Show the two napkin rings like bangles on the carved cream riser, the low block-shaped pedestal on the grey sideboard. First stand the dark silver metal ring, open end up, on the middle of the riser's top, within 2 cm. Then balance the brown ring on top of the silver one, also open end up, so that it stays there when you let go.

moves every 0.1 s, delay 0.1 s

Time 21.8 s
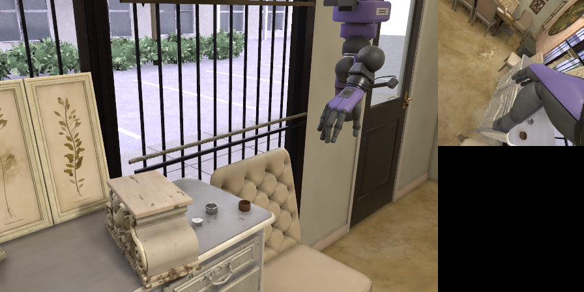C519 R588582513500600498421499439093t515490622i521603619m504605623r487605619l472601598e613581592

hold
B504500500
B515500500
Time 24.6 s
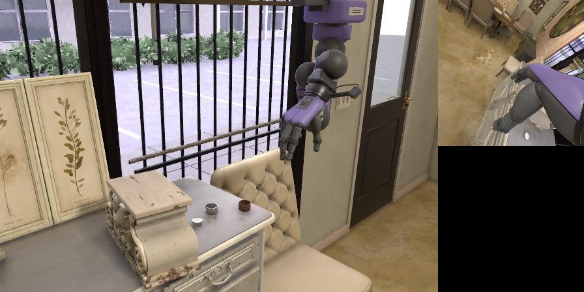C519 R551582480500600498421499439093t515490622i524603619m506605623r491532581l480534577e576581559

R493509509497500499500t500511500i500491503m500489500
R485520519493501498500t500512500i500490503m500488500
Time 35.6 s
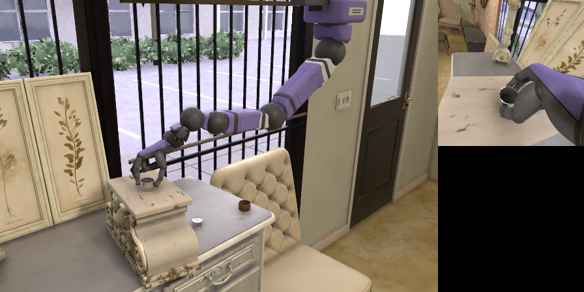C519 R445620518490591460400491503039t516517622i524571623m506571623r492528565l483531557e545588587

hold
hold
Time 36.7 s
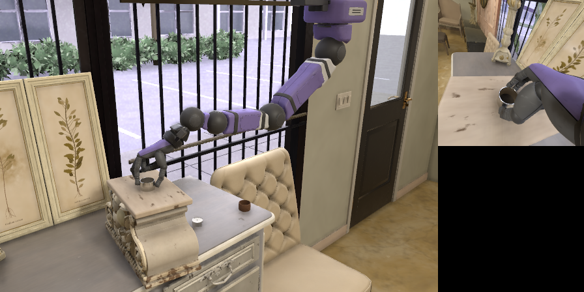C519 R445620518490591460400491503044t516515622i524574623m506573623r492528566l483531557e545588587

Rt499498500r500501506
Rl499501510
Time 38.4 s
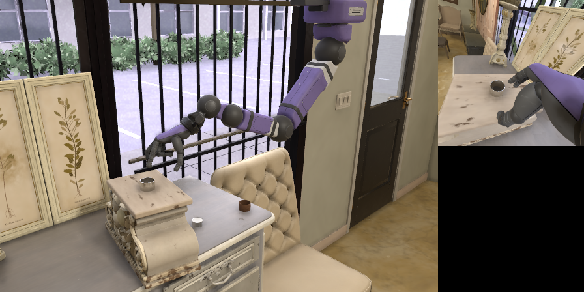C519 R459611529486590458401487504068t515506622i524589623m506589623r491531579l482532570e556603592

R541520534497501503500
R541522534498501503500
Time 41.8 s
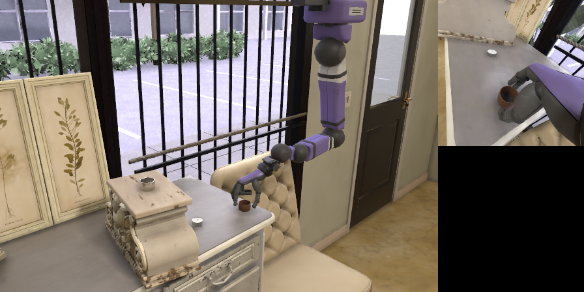C519 R523670580489592463401491508052t515514622i524583623m506580623r491531578l482532570e621627651

Rt500501500i500497500m500494500
Rm500494500
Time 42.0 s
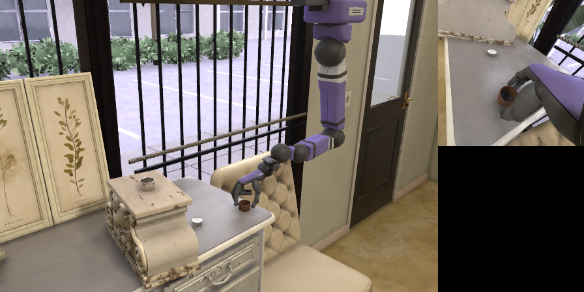C519 R523670580489592463401491508047t515517622i524582623m506578623r491531578l482532570e621627651

Rt500501500m500494500
Rt500497500i500498500m500499500
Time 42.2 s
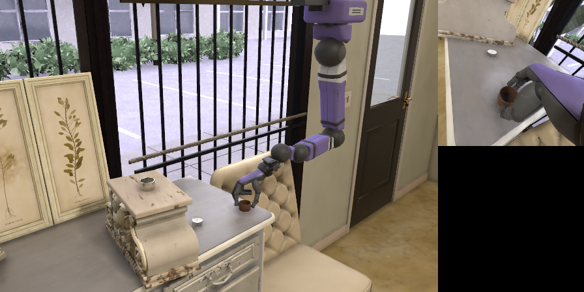C519 R523670580489592463401491508045t515517623i524580623m506574623r491531578l482532570e621627651

Ri500498500
hold
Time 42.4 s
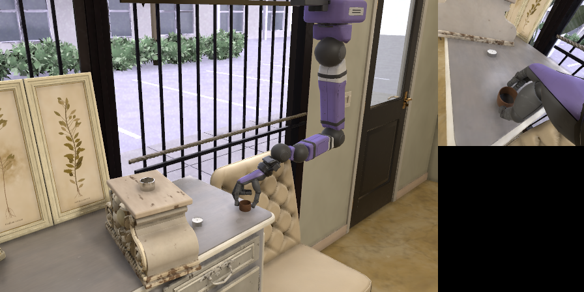C519 R523670580489592463401491508045t515516623i524579623m506573623r491531578l482532570e621627651

Ri500497500
Ri500493500
hold
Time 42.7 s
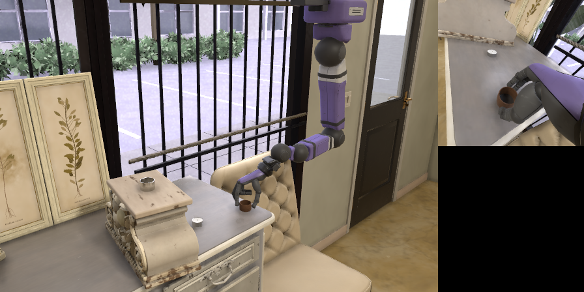C519 R523670580489592463401491508046t515514623i524577623m506573623r491531578l482532570e621627651

Ri500492500
Ri500492500
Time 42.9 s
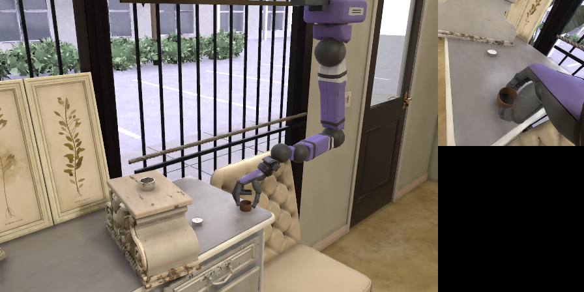C519 R523670580489592463401491508044t515514623i524572623m506573623r491531578l482532570e621627651

Rt500508499i500496499m500496499
Rt501517497i499494499m500493498r500499496l501500497
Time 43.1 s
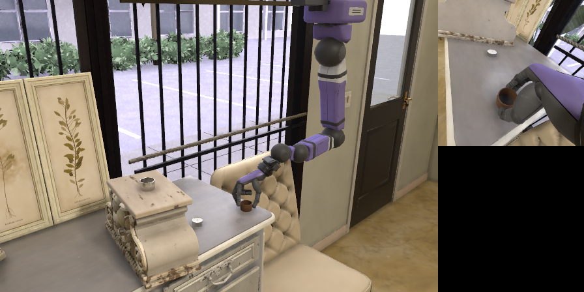C519 R523670580489592463401491508043t515513623i524569624m506573623r491531578l482532570e621627651

Rt502525494i499492498m500490497l502499496
Ri498489498r500499496
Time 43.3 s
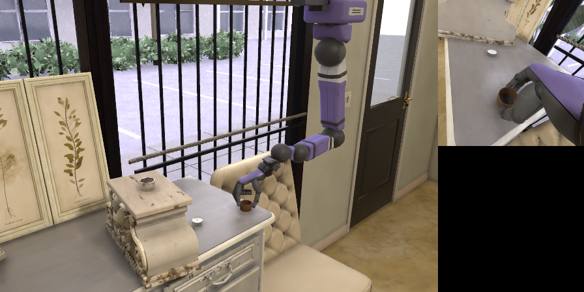C519 R523670580489592463401491508039t515516622i524571623m506570622r491531577l482532569e621627651

Rt502523495i498486497m500490497r500499496l502499496
Rt502522495r500499496l501499496
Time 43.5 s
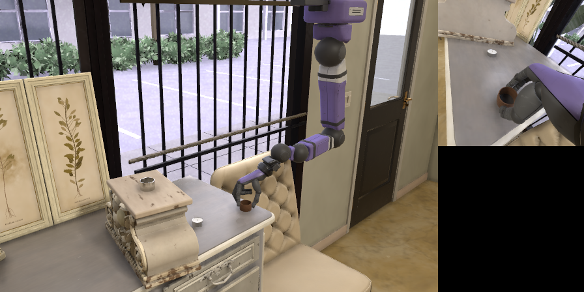C519 R523670580489592463401491508038t515517622i524571623m506570622r492530575l483531567e621627651

Rr500499496
Rr500499496l501499496
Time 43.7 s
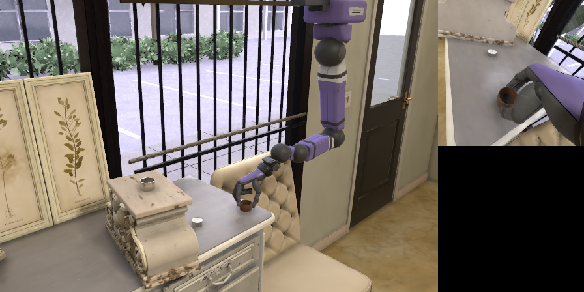C519 R523670580489592463401491508038t515517622i524570623m506570622r492530573l483530564e621627651

R499498500r500499496l501500496
R497489498
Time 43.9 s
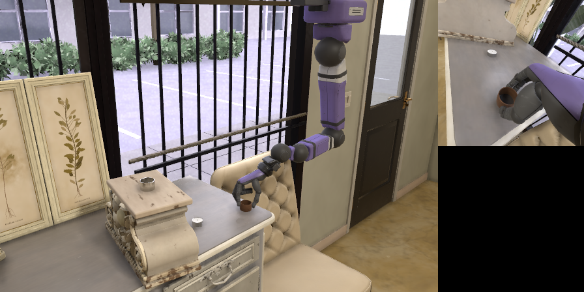C519 R523670580489592463401491508038t515517622i524570623m506570622r492529571l483530562e621627651

R493478496r500499496
R487467490499500501500r500499496l500501498
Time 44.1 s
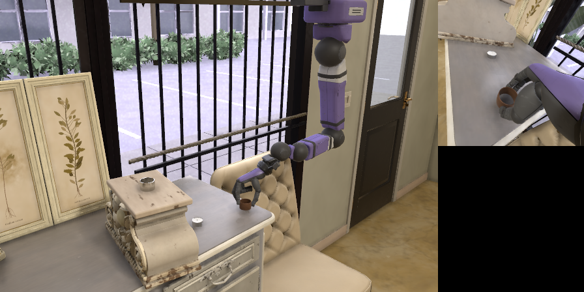C519 R523667580489592463401491508038t515517622i524570623m506570622r492529569l484530559e620627650

R480461485499499502500
R474457480498499503500
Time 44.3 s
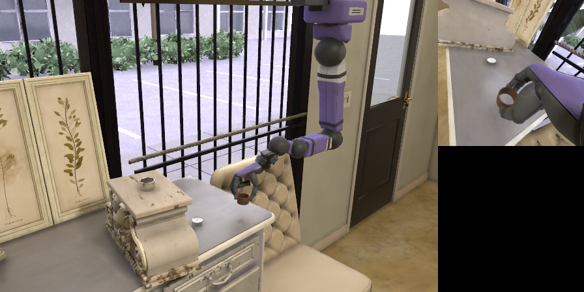C519 R520660578488592462401491508038t515517622i524570623m506570622r492528567l483530558e618628648

R470457477498499504500r500500497l500500499
R468459475497499505500
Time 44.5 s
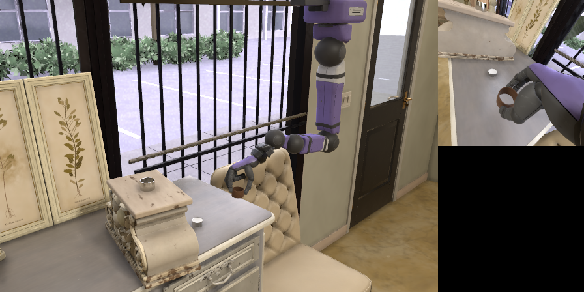C519 R514651573487591460401489507038t515517622i524570623m506570622r492528566l483531557e612629643

R466461474497499505500
R464464474498500504500
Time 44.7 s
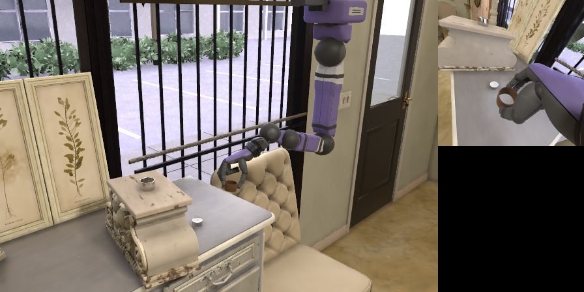C519 R508643568484589458401485507038t515517622i524570623m506570622r492528565l483531556e606630636

R463464472498500504500
R463466470498499503500
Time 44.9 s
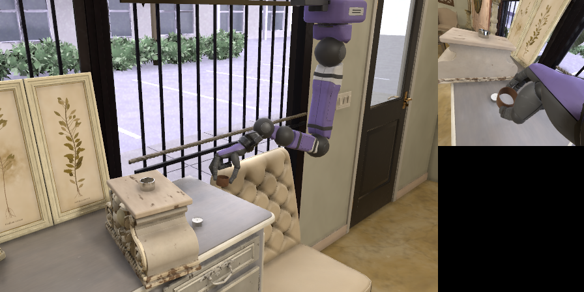C519 R500635562481588457402483507038t515517622i524570623m506570622r492528565l483531556e598629628

R462468471
R461468470500499500500
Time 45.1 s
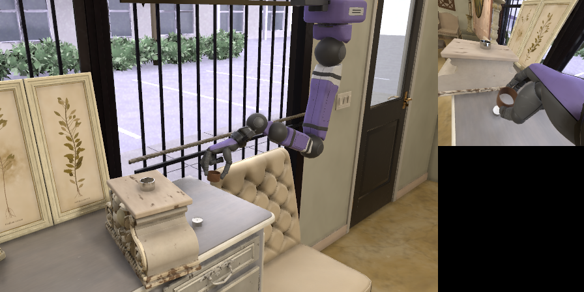C519 R493628556480587455402481506038t515517622i524570623m506570622r492528565l483531556e591627621

R460469469501499499500
R459472469502500498500
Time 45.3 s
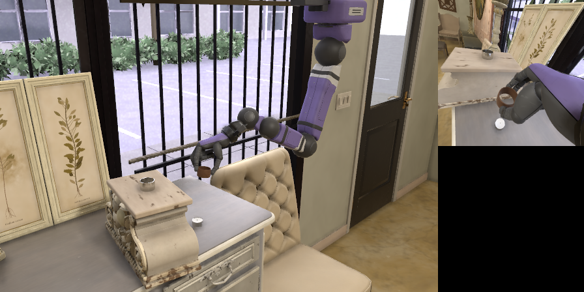C519 R485622550481587455402481505038t515517622i524570623m506570622r492528565l483531556e582623612

R458474468503500497500
R458476467503499496500t503523494r500501498
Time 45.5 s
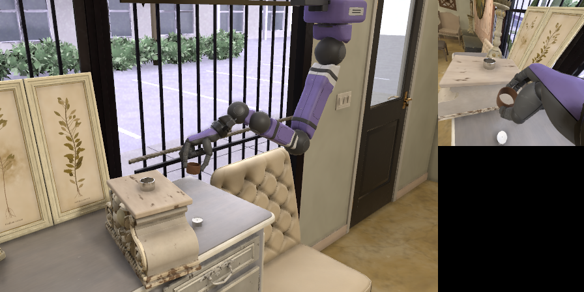C519 R476616543482588457402483505038t515517622i524570623m506570622r492528565l483531556e573618604

R457478466503499496500
R456482465503499496500
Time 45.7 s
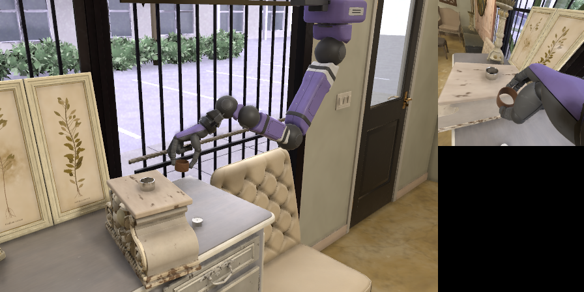C519 R468612536486590458401486504038t515517622i524570623m506569622r492528564l483531556e564610596

R456486465503499496500
R459493468502500497500
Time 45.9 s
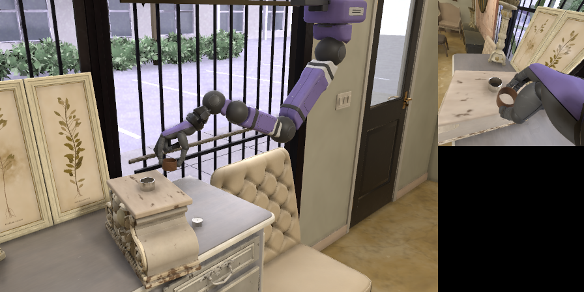C519 R459608529489591461401489503038t515517622i524570623m506569622r492529564l483531556e556601590

R465499472500500498500
R476508480
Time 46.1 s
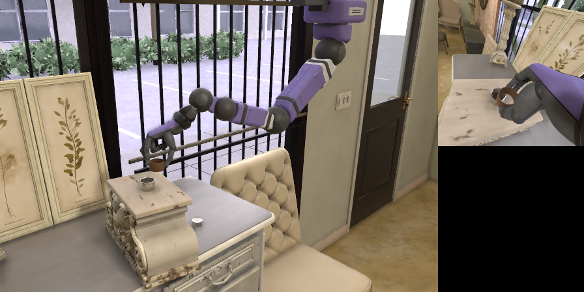C519 R451607522491592462400491503038t515517622i524570623m506569622r492529564l483531556e548591586

R485512488
R495511493
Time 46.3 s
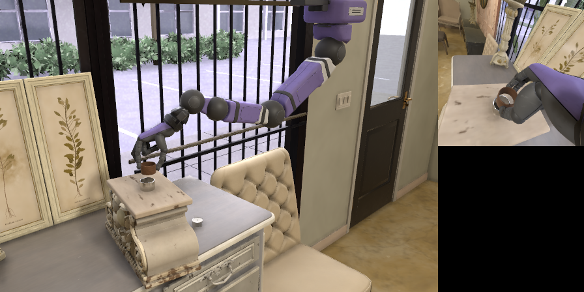C519 R446608519491592462400492503038t515517622i524570623m506569622r492529564l483531556e544585585

R498504498
R500501500500500500500
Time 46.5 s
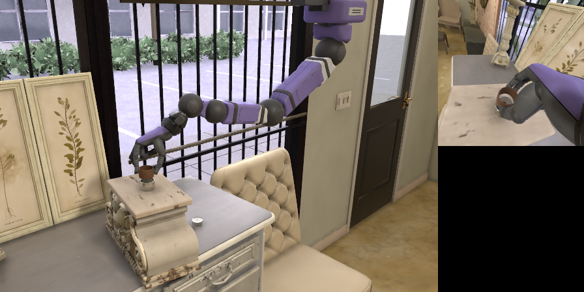C519 R445610518491592462400491503038t515517622i524570623m506569622r492529564l483531556e543584584

hold
hold
